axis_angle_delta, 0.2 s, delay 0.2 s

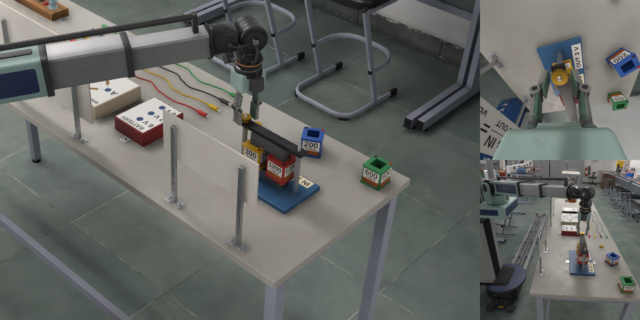R 718 -407 163, 0 0 -100, 98 -22 0, 38. Base. Camera -550 -1511 1260, 60 53 -59, 68 -73 4

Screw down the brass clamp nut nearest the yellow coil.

position: 0.0 0.0 0.0; rotation: 0.00 0.00 1.00 38.4; gripper: 0.0
